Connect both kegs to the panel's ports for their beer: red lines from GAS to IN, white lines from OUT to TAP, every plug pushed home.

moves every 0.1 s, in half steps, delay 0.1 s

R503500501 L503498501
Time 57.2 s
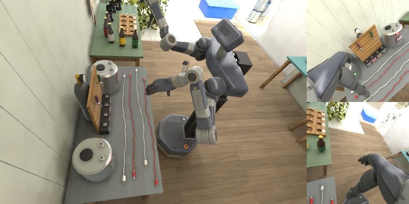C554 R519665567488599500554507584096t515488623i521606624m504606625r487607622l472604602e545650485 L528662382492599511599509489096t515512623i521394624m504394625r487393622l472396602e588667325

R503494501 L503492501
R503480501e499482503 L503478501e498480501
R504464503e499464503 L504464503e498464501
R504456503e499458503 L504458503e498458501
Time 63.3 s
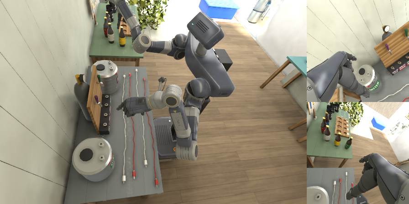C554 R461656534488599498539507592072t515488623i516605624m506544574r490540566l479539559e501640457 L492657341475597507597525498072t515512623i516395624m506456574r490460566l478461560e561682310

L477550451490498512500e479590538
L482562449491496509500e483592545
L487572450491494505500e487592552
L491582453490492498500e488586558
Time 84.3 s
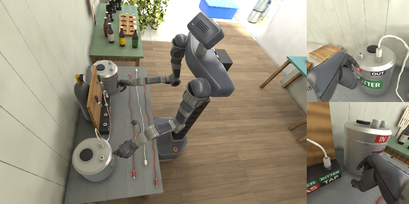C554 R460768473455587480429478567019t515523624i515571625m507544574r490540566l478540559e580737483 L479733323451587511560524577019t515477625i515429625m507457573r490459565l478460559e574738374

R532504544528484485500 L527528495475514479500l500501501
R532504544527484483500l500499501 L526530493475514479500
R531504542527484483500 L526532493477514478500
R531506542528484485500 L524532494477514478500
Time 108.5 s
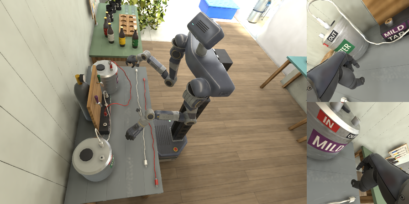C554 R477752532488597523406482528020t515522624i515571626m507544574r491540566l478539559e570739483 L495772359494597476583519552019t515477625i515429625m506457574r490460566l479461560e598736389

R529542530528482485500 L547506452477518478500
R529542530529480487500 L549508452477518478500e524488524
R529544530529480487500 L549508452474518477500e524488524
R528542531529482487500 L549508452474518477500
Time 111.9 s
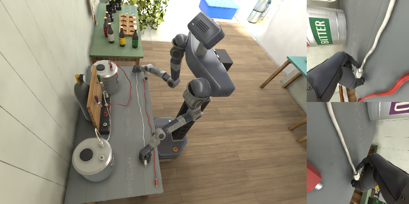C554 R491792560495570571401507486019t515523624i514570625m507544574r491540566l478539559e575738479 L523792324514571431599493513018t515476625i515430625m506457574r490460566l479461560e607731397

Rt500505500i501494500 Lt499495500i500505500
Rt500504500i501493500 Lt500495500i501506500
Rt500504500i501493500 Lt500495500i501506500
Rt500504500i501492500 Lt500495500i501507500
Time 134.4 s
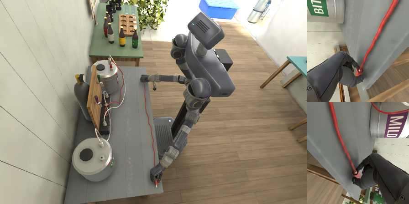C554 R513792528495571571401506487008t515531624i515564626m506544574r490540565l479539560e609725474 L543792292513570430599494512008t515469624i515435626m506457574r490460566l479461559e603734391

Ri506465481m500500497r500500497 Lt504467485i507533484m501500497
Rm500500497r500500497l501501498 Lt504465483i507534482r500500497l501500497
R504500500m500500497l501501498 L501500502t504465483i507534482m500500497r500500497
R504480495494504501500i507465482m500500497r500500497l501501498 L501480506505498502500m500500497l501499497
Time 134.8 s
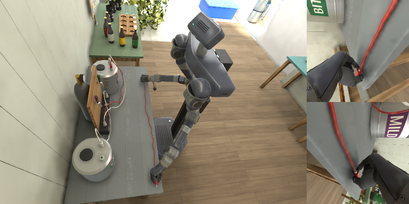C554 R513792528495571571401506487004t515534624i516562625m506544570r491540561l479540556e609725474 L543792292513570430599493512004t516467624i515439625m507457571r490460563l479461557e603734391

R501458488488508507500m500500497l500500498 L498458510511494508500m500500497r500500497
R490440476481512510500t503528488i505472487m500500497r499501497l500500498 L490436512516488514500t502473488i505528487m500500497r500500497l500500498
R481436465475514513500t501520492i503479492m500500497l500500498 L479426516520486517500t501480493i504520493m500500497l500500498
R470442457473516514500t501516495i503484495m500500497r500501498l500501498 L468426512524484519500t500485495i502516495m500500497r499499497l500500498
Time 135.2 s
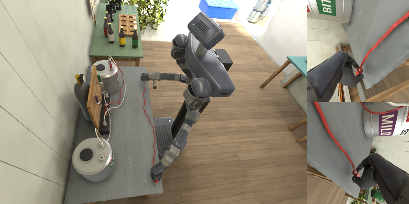C554 R512782524496578563400500493005t516533624i515562625m506544566r490541558l479540554e612723476 L542783294512577438598499518004t516467624i516438625m507457568r491460560l479460554e602734393

R463454452471518513500t500516495m500500497r500501498l500501498 L462434509525484521500m500500497l500499498
R457462448471518513500m500501498 L458442506525484521500m500500497
R456468446472516515500 L454446506525484521500
R453472446472516515500t500517494r499502499 L453450505523484522500m500499499r500499499l500499499
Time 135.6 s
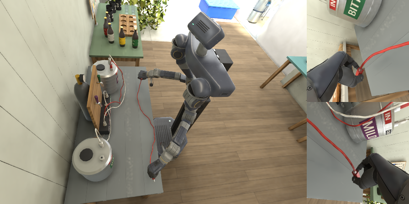C554 R503773512494589545401489508006t516532624i516562626m506544563r490542556l478541551e608726475 L533769297506589454595510531005t516468624i515438625m507457564r490459557l479459552e593737390

R453476446471516513500 L453452505522484520500
R453478446471518513500 L453452505524482519500
R454480443472518515500 L453454505525482521500m500499499r500498499
R454480443472518515500 L453454505525484521500
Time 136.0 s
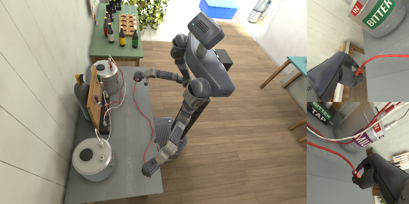C554 R494769501490595529404483522006t516532624i516562626m506545563r490543555l478542551e602729474 L523760298498595469589516543006t516468624i515438625m507456563r490458556l478458551e585738386

R456482442471518513500 L453454505525484521500
R459484443471518513500 L454452504523484522500
R459484443472518515500 L455454505523484522500
R460484442472520515500 L455454505525484521500
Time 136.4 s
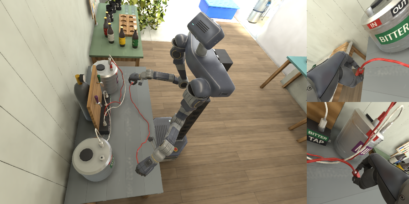C554 R482765486481598508411480541006t516532624i516562626m506545563r490543555l478542551e592734477 L510749300483598487578521559006t516468624i515438625m507455562r490457556l478458551e572738380

R462488441472520515500 L454454506525484521500
R462490441473520517500 L454454506522484520500
R462490441473520517500 L455456505522484520500
R462490441472520515500 L455456505525484521500
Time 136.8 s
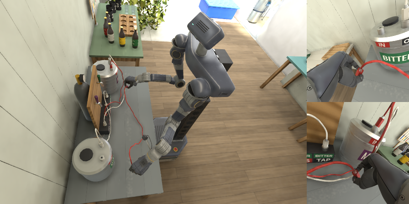C554 R474762474471595493420479556006t515532624i516562626m506545563r490543555l478542551e586736480 L501741301471596500568520570006t516468624i515438625m507455562r490457556l478458551e564737377

R463492443472520515500 L454456506525482521500
R465492442473520517500t502517494 L454456506523482522500
R465492442473520517500 L456456507523484522500
R465494442473518517500 L456454507525484521500
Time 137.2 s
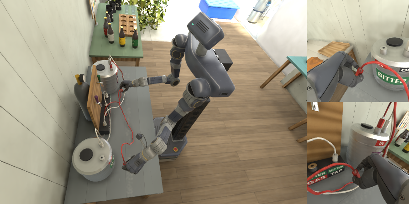C554 R465760460458588480431483571006t515533624i516562626m506545563r490543555l478542551e574738486 L490731303455589512555516582006t516468624i515438625m507455562r490457556l478458551e556735374

R465494442473518517500 L455456508525484521500
R466492443473518517500 L455458508522484520500
R467492445474518516500 L458458506522484520500t502483494
R470494452477516512500 L464462505518486517500
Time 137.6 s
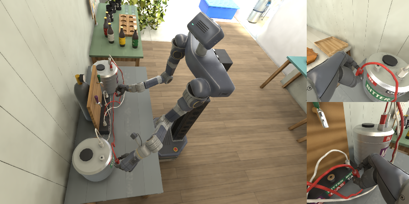C554 R455759445442576469445492583006t516533624i516562626m506545563r490543555l478542551e555737490 L477720305439576522541507591006t516468624i515438625m507455562r490457556l478458551e546730373

R477494460479514511500 L470470507515488515500
R482494471484510508500 L479478507513492511500
R488494481489506506500 L487482505509494509500
R495496491 L495490503
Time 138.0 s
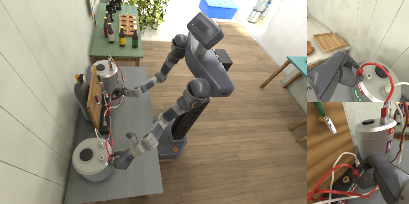C554 R449757437434567466454499589006t516533624i516562626m506545563r490543555l478542551e546736489 L471714306430567525533500594006t516468624i515438625m507455562r490457556l478458551e542729374

hold
R501498502498500501500
hold
hold
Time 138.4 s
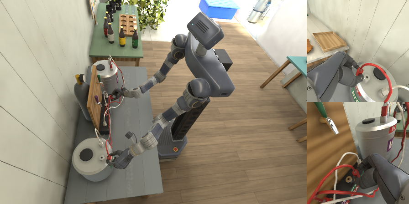C554 R449757436433566465454501589006t516533624i516562626m506545563r490543555l478542551e545735488 L470714306429566525532500595006t516468624i515438625m507455562r490457556l478458551e542729374

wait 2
R504498503 L503496501
hold
R504500503t503517494 L504496503
hold
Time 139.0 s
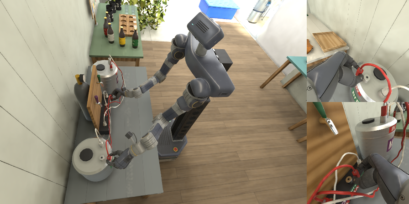C554 R449757436433566465454501589006t516533624i516562626m506545563r490543555l478542551e546736488 L470714306429566525532500595006t516468624i515438625m507455562r490457556l478458551e542728374

hold
hold
hold
R482502491502500499500 L481502508501500497500
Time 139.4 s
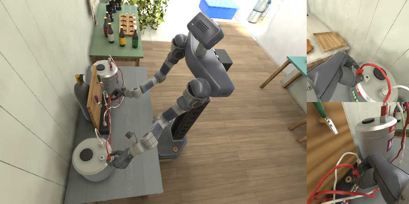C554 R449757436433566465454501589006t517532624i516562626m506545563r490543555l478542551e546736489 L470713306429566525532500595006t516468624i515438625m507455562r490457556l478458551e542728374

R463506481503500496500 L461506516
R454508477502500495500t502519493i502482493 L451508519500500496500
R459510479502500495500 L455510517500500496500
R472512485t502523491i503478491 L469510514501500497500
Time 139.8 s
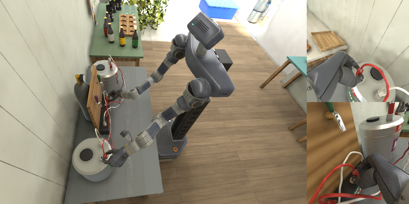C554 R441759432435568466454500589006t517533624i515562625m506545563r490543555l478542551e535731485 L462715308431568525532499595006t516468624i515438625m507455562r490457556l478458551e539727375

R485512492499500498500t502526489i504476490 L485512510
R496508497t501519493i503483494l500500499 L496508505
Rt501517494i503484495 L499502503500500500500
Rt500517494 L501498502
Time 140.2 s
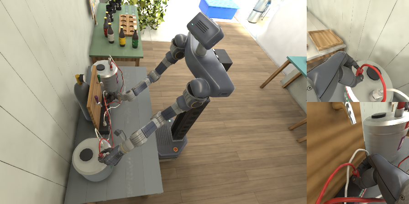C554 R438762430436569466454501589005t517533624i515562625m506545563r490543555l478542551e532730483 L458718310431568525532498595006t516468624i515438625m507455562r490457556l478458551e539727375

hold
hold
R501498502
hold
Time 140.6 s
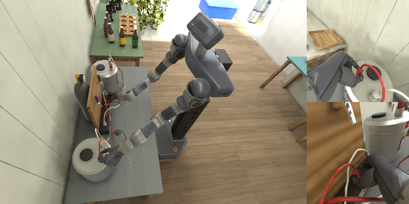C554 R438762430436569466454501589006t517533624i516562626m506545563r489543555l478542550e532730483 L458718310432568525533498595006t516468624i515438625m507455562r490457556l478458551e539727375

hold
R503504501 L504502503
R503508501 L505508502
R503510501 L503510501
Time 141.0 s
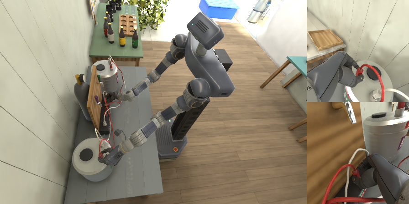C554 R438763430436569466454501589006t517533624i516562626m506545563r489543555l478542550e532730483 L458719310432568525532498595006t516468624i515438625m507455562r490457556l478458551e540727376

R504512503 L503512501
R504514503 L502514504
R501514502 L502512504
Rt501518493i503481493 L501508502
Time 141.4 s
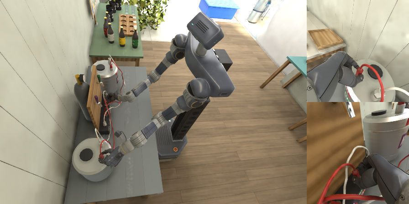C554 R438765430436569466454501589006t517533624i516562626m506545563r489543555l478542550e533730483 L458721310431568525532498595006t516468624i515438625m507455562r490457556l478458551e541728376

Rt500522492i503477491 L501508502t501479492i503519493
R501508502t501525490i504474489 Lt501476491i504522491
Rt501529487i504471487 Lt502473489i505526489
Rt502532485i507468485 Lt502470486i506529486
